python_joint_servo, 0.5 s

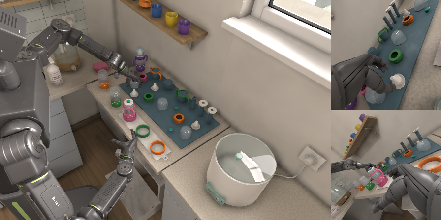R joints 14 39 -49 104 125 -26 -7, 392 9 91, -34 93 -14, 94 34 0, 81, tips 13 -10 103, 18 89 104, 3 90 105, -11 90 102, -24 88 86. L joints 87 72 -116 100 59 -30 38, 520 362 68, 0 0 -100, -99 17 0, 43, tips 13 -11 104, 20 -67 105, 5 -67 106, -8 -34 55, -18 -33 50. Torso joints 822. Base. Camera 315 -732 1028, 24 65 -72, 95 -30 5
right.servo_j([0.247, 0.682, -0.861, 1.811, 2.187, -0.455, -0.122])
right.gripper.move(0.081)
right.move_thumb(0.013, -0.010, 0.103)
right.move_index(0.018, 0.089, 0.104)
right.move_middle(0.003, 0.090, 0.105)
right.move_ring(-0.011, 0.090, 0.102)
right.move_little(-0.024, 0.088, 0.086)
left.servo_j([1.523, 1.259, -2.017, 1.751, 1.033, -0.515, 0.664])
left.gripper.move(0.043)
left.move_thumb(0.013, -0.011, 0.104)
left.move_index(0.020, -0.067, 0.105)
left.move_middle(0.005, -0.067, 0.106)
left.move_ring(-0.008, -0.034, 0.055)
left.move_little(-0.018, -0.033, 0.050)
torso.move(0.822)
base.move(0.000, 0.000, 0.000)

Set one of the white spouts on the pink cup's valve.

right.servo_j([0.246, 0.682, -0.861, 1.812, 2.187, -0.455, -0.122])
left.servo_j([1.401, 1.201, -2.005, 1.670, 0.909, -0.427, 0.772])
left.move_index(0.020, -0.066, 0.105)
